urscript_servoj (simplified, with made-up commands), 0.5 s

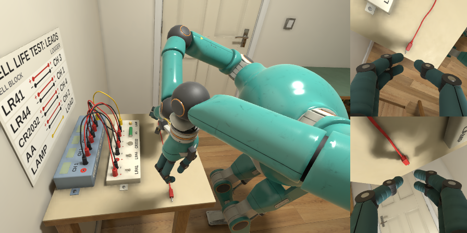R joints 145 31 -114 99 -72 104 -71, 458 -138 60, 3 -76 -65, 91 -25 33, 18, tips 0 -18 145, 12 17 146, -12 17 146. L joints 142 87 -97 116 -65 79 -99, 463 216 125, 1 -14 -99, -90 -44 5, 17, tips 0 18 145, 12 -17 146, -12 -16 146. Torso joints 323. Base. Camera 553 550 526, -18 -82 -55, -98 16 8
right: servoj([2.5290, 0.5469, -1.9964, 1.7272, -1.2652, 1.8203, -1.2468])
right: rq_move(219)
right: set_thumb([0.000, -0.018, 0.145])
right: set_index([0.012, 0.017, 0.146])
right: set_middle([-0.012, 0.017, 0.146])
left: servoj([2.4764, 1.5245, -1.6965, 2.0328, -1.1359, 1.3807, -1.7193])
left: rq_move(220)
left: set_thumb([0.000, 0.018, 0.145])
left: set_index([0.012, -0.017, 0.146])
left: set_middle([-0.012, -0.016, 0.146])
set_torso([0.323])
set_base([0.000, 0.000, 0.0000])

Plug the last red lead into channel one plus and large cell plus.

right: servoj([2.4818, 0.5590, -2.0229, 1.7432, -1.3137, 1.7819, -1.2288])
right: set_middle([-0.012, 0.016, 0.146])
left: set_thumb([0.000, 0.018, 0.146])
left: set_index([0.012, -0.016, 0.147])
left: set_middle([-0.012, -0.017, 0.146])
